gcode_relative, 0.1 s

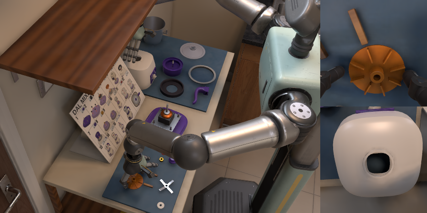R 666 -379 183, 0 0 -100, 20 98 0, 126, tips 0 -102 125, 23 102 129, 0 102 129, -23 102 129. L 569 243 27, 1 -1 -100, 59 81 0, 75, tips 0 47 145, 23 -102 129, 0 -46 147, -23 -102 129. Base. Camera 427 989 1291, 5 -67 -74, -99 -13 5

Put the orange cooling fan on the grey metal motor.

T2 G91 G1 X0.0 Y0.0 Z0.0 A0.0 B0.0 C0.0 S65.7
T2 M100 (thumb) 0.0 -3.5 0.0
T2 M100 (middle) 0.0 3.6 0.0
